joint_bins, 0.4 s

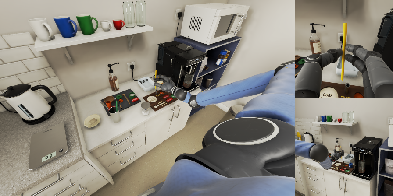R joints 46 87 -92 118 48 -18 158, 735 -565 200, 100 7 -3, 7 -100 0, 4, tips 0 -14 176, 15 12 177, -15 13 177. Torso joints 724. Base. Head -34 44. Camera 121 -56 744, 60 -41 -69, -57 -82 0

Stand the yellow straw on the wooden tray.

123 124 126 125 139 121 124 0 128 128 128 128 128 128 128 128 128 128 128 128 128 128 128
